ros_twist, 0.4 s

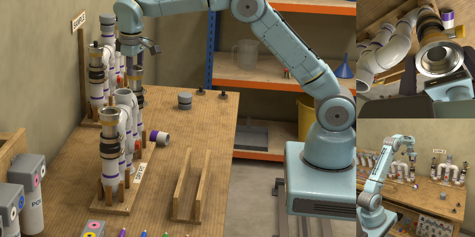R 667 27 283, 1 0 -100, -26 -97 0, 58. Base. Camera 317 1651 903, 11 -90 -42, -99 -14 3

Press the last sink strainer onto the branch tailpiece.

twist: {linear: {x: 0.002, y: 0.002, z: -0.038}, angular: {x: 0.06, y: 0.02, z: 0.00}}
gripper: {position: 0.043}
cmd_vel: {linear: {x: 0.000, y: 0.000}, angular: {z: 0.000}}
